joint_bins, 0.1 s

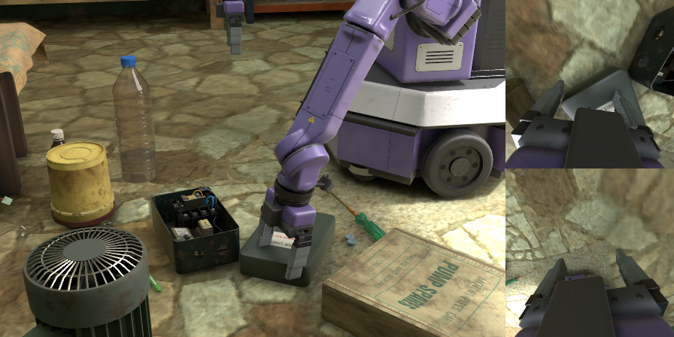R joints 127 44 58 108 85 93 -154, 476 -178 284, 0 0 -100, 0 -100 0, 94. L joints 128 42 -13 90 0 -27 -7, 465 511 53, 17 -7 -98, 37 -92 13, 94. Torso joints 11. Camera 619 1444 661, -11 -90 -42, -99 12 -1

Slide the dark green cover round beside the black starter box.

128 128 128 128 128 128 128 255 123 126 130 123 131 119 132 254 128
